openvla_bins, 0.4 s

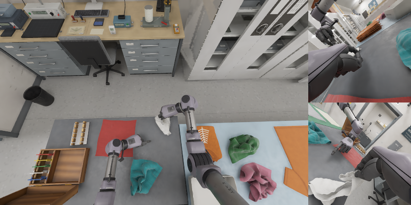R 57 107 816, -35 41 84, -91 8 -41, 0, tips 14 38 125, 21 49 125, 5 51 126, -12 43 56, -28 40 51. L -88 294 865, 33 27 90, -88 43 20, 0, tips 33 -78 94, 26 -110 121, 5 -40 64, -11 -37 59, -27 -37 55. Base. Camera 1737, 0 -41 -91

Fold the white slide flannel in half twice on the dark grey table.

119 120 154 134 133 123 0 128 128 128 128 128 128 128 128 128 128 128 128 128 128 128 128 128 128 128 128 128 0 128 128 128 128 128 128 128 128 128 128 128 128 128 128 128 128 128 128
